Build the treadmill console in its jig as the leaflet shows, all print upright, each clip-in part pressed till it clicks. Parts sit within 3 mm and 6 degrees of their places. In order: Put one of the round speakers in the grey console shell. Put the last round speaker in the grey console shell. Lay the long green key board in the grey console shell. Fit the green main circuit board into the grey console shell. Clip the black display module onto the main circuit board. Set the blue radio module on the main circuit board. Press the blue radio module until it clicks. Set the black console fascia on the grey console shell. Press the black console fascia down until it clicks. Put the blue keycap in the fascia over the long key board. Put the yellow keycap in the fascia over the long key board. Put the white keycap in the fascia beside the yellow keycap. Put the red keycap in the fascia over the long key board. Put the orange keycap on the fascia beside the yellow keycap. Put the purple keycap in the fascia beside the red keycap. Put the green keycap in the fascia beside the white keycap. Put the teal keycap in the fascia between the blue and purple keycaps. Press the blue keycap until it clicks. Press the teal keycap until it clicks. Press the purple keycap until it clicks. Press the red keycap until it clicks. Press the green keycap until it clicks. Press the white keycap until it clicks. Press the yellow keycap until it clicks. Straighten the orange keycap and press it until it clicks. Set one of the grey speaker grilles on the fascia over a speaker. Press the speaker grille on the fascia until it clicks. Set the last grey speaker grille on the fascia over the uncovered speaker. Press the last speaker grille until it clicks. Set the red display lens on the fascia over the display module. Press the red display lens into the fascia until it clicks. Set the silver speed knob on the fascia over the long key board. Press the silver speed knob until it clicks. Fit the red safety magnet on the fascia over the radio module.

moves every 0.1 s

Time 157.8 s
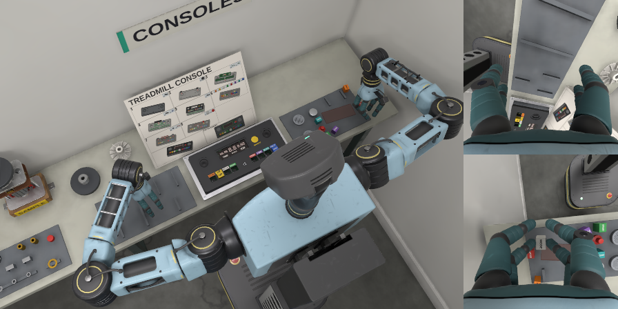C567 R622833432513593466406500465014t519485631i519515631m481516632r481484632e650759387 L430826351500600500431500573112t519566631i519434631m481434631r481566631e422760275

R431487470499523500500t500501500i500499500m500497499r500504498
R424493467499525500500
R422495465499526501500m500496498
R422496464499526501500r500504499e487511517
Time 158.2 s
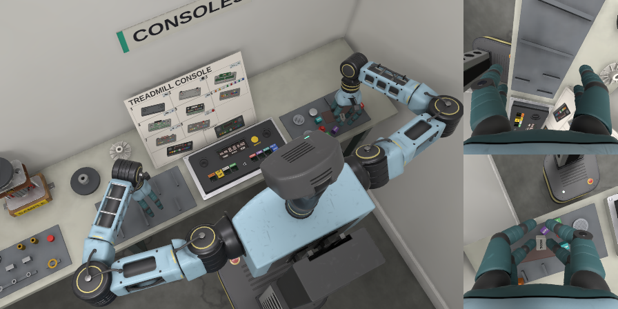C567 R597830422504593463400501492012t519486631i519514631m481516632r481485631e648761390 L430826351500600500431500573112t519566631i519434631m481434631r481566631e422760275

R422495464499526501500m500495498e484511519
R421495465499526501500
R421495465500527501500
R421496464500527502500m500495498r500505498
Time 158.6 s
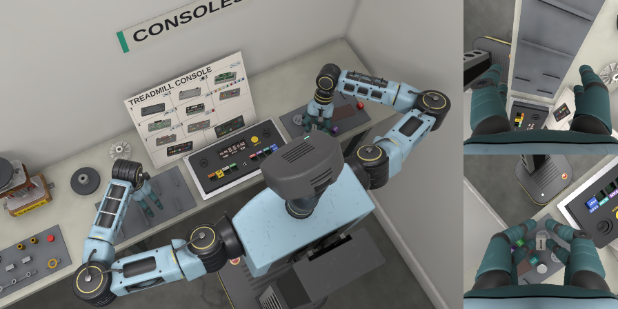C567 R570828410493593464403501523012t519486631i519514631m481516631r481485632e642766397 L430826351500600500431500573112t519566631i519434631m481434631r481566631e422760275

R422495464500527502500
R422495464499526502500m500494498e460520527
R422495464499526502500r500505498
R421495464500526501500r500506498
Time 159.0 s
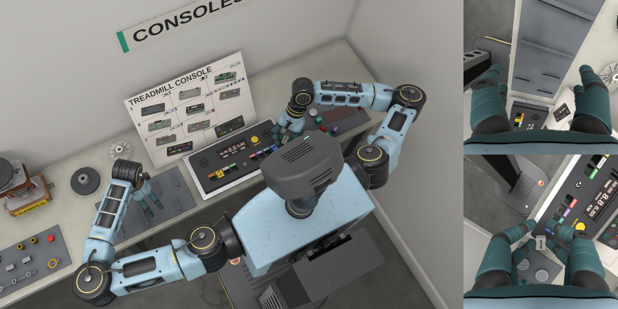C567 R542827398482593468414501551012t519486631i519514631m481515631r481485631e628773406 L430826351500600500431500573112t519566631i519434631m481434631r481566631e422760275

R421495464500527501500
R421495464500527502500m500493498
R424495465500526502500e429514513
R427496466500524502500
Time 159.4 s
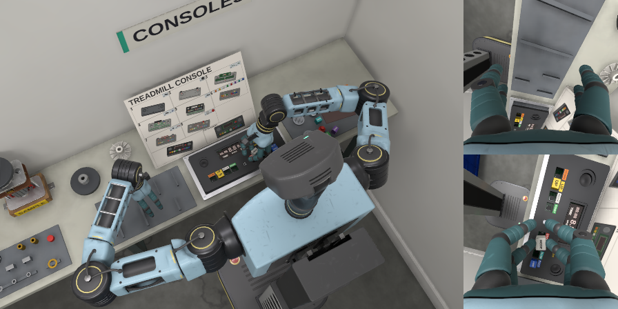C567 R515825387473593475434501575012t519486631i519514631m481515631r481485631e605780413 L430826351500600500431500573112t519566631i519434631m481434631r481566631e422760275

R437503470500521502500m500493498r500507498
R449513475500517502500
R467524483500512501500
R483530491m500492498
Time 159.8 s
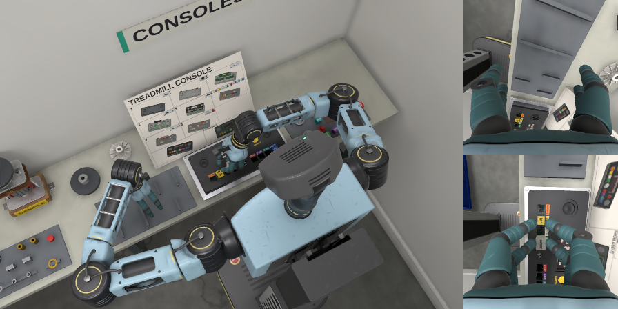C567 R495829379468593482452501588012t519486631i519514631m481515631r481485631e586784413 L429826351500600500431500573112t519566631i519434631m481434631r481566631e422760275

R494529496500503501500
R499523498
R500513499r500508497
Rm500492497
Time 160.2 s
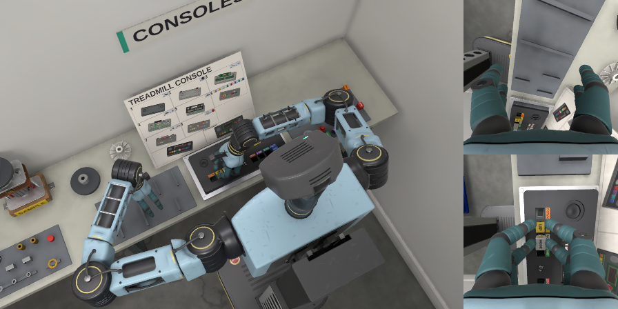C567 R494837378467593483454501589012t519486631i519514631m481515632r481485631e585788411 L430826351500600500431500573112t519566631i519434631m481434631r481566631e422760275

R501501499
hold
Rr500509497
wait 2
Rm500491496
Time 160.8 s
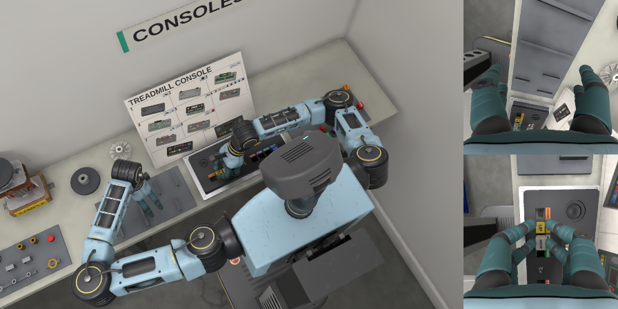C567 R494838378467593483454500589012t519486631i519514631m481515632r481485631e585789411 L430826351500600500431500573112t519566631i519434631m481434631r481566631e422760275

hold
R502499500
Rr500510497
hold
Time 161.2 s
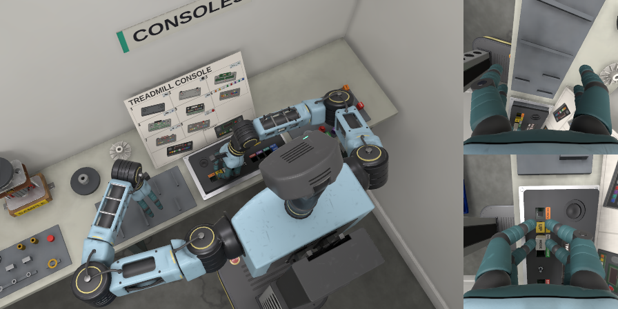C567 R494838378467593483454500589012t519486631i519514631m481515631r481485631e585788411 L430826351500600500431500573112t519566631i519434631m481434631r481566631e422760275

hold
R502502500
R502505500500499500500
R502508500
R502509500m500490496r500510496
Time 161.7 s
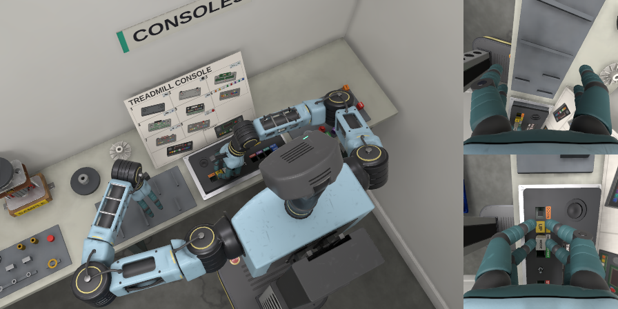C567 R494839378467593482454500589012t519486631i519514631m481515631r481485631e585789410 L430826351500600500431500573112t519566631i519434631m481434631r481566631e422760275

R502510500
R502509500r500511496
R502507500m500490497
hold
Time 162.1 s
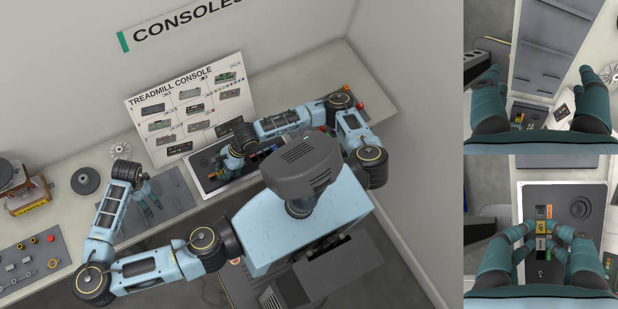C567 R494842378467593482453501588012t519486631i519514631m481514631r481485631e586790410 L430826351500600500431500573112t519566631i519434631m481434631r481566631e422760275

hold
R501499499
hold
Rr500512496
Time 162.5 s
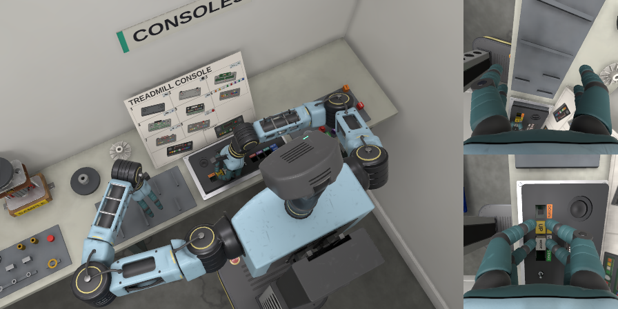C567 R494843378467593482453500589012t519486631i519514631m481515631r481485631e586790410 L430826351500600500431500573112t519566631i519434631m481434631r481566631e422760275

Rm500489496
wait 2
Rt500491500i500509500m500498497r500502496
Rm500500497r500501496
Rm500501497r500499497
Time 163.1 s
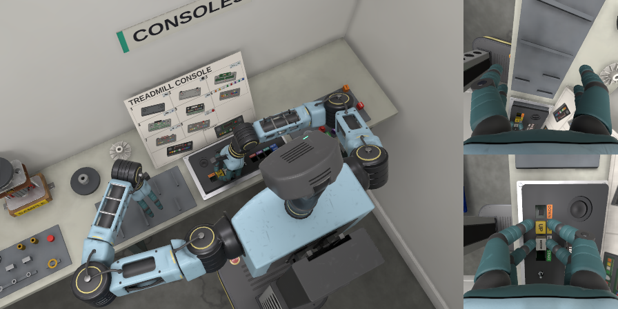C567 R494843378467593482453500589023t519480631i519519631m481516630r481485630e586790410 L430826351500600500431500573112t519566631i519434631m481434631r481566631e422760275

Rm500502498r500499498
Rm500502499r500497499
Rm500503500r500497500
Rm500504502r500495502
